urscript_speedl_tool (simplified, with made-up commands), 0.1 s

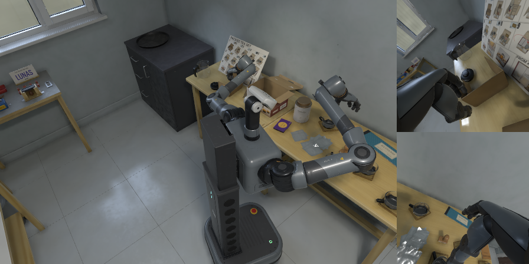R 617 972 1087, 0 100 0, 95 0 32, 96, tips 17 -13 122, 29 106 123, 6 107 125, -18 107 121. L 133 1155 1701, -1 100 0, 72 0 -69, 30, tips 17 -23 123, 26 -70 125, 6 -70 124, -13 -40 67. Base. Camera 2055, -8 69 72, 99 11 0

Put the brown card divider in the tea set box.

right: speedl(in_tool([0.000, 0.000, 0.000, 0.00, 0.00, 0.00]), a=5)
right: rq_move(0)
right: set_thumb([0.000, 0.000, 0.000])
right: set_index([0.000, 0.000, 0.000])
right: set_middle([0.000, 0.000, 0.000])
right: set_ring([0.000, 0.000, 0.000])
left: speedl(in_tool([0.125, -0.082, 0.005, 0.00, 0.01, 0.05]), a=5)
left: rq_move(175)
left: set_thumb([0.000, 0.000, 0.000])
left: set_index([0.000, 0.000, 0.000])
left: set_middle([0.000, 0.000, 0.000])
left: set_ring([0.000, 0.000, 0.000])
set_base([0.000, 0.000, 0.00])
